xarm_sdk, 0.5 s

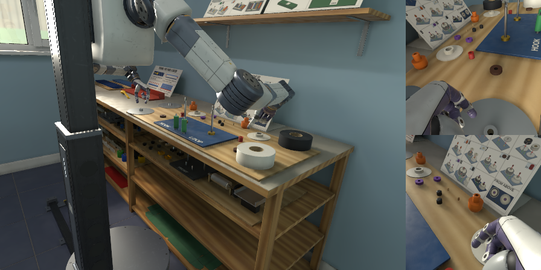R 523 -246 896, -27 41 -87, 85 53 -1, 36, tips 15 12 124, 15 81 125, 6 44 74, -10 40 66, -21 40 59. L 372 478 868, -31 -31 -90, -71 70 0, 22, tips 15 -21 124, 15 -72 125, 6 -44 74, -10 -40 66, -22 -39 60. Base. Camera -333 -915 1208, 62 71 -33, 77 -64 5
right.set_servo_cartesian([522.8, -246.4, 895.8, -179.4, -29.2, 121.9])
right.set_gripper_position(319)
right.move_thumb(15.5, 11.7, 124.4)
right.move_index(15.3, 81.5, 125.1)
right.move_middle(6.5, 44.0, 73.7)
right.move_ring(-10.2, 40.4, 65.6)
right.move_little(-21.2, 39.5, 59.0)
left.set_servo_cartesian([372.2, 477.8, 868.1, -179.9, -26.0, -134.7])
left.set_gripper_position(192)
left.move_thumb(14.9, -21.4, 124.3)
left.move_index(15.3, -72.3, 125.5)
left.move_middle(6.2, -43.8, 73.9)
left.move_ring(-9.7, -40.5, 66.0)
left.move_little(-21.6, -38.8, 59.5)
base.move(0.0, 0.0, 0.0)

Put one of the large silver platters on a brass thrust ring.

right.set_servo_cartesian([584.0, -350.4, 907.4, -179.5, -30.3, 100.9])
right.move_thumb(15.6, 12.4, 124.5)
right.move_index(15.3, 81.3, 125.2)
right.move_middle(5.8, 43.9, 73.4)
right.move_ring(-10.3, 40.3, 65.1)
right.move_little(-20.9, 39.6, 59.2)
left.set_servo_cartesian([372.2, 477.8, 868.0, -179.9, -25.9, -134.7])
left.set_gripper_position(195)
left.move_thumb(15.1, -21.8, 124.3)
left.move_index(15.2, -72.4, 125.4)
left.move_middle(6.1, -43.8, 74.0)
left.move_ring(-9.7, -40.5, 66.2)
left.move_little(-21.5, -39.0, 59.4)
base.move(-0.1, -0.1, 0.0)
